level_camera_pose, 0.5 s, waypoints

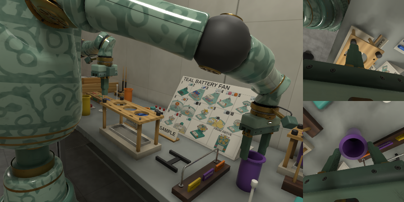R 326 276 503, 0 100 0, -91 0 -41, 68. L -193 197 814, 0 100 0, 54 0 84, 0. Base. Camera 395, 2 26 96, 100 -7 0
R581569376500600500409500459068 L452549453500600500554500584000 B500500500

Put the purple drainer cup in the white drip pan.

R579552377501600499405501469063 L442549466500600500566500575080
